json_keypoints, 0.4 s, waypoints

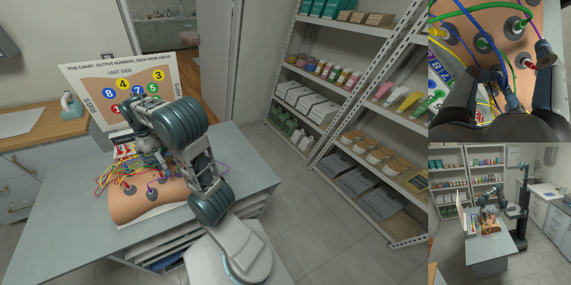R 511 207 1009, -11 -4 -99, -38 93 1, 4, tips 0 -16 156, 98 0 156, 0 7 156, -97 0 156. Base. Camera 13 132 1566, 65 -27 -71, -38 -93 0
{"arm": {"points": [524.4, 211.7, 1127.7, 515.3, 196.0, 1008.5, 506.5, 217.8, 1008.6], "thumb": [0.0, -15.7, 155.7], "index": [97.7, 0.0, 155.8], "middle": [0.0, 6.8, 155.9], "ring": [-97.4, 0.0, 155.6]}, "base": [0.0, 0.0, 0.000]}

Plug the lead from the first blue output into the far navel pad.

{"arm": {"points": [522.8, 213.0, 1129.1, 513.4, 197.2, 1010.1, 505.9, 215.8, 1009.9], "thumb": [0.0, 6.2, 143.0], "index": [97.4, 0.0, 156.1], "middle": [0.0, -25.8, 131.2], "ring": [-97.1, 0.0, 155.7]}, "base": [0.0, 0.0, 0.001]}
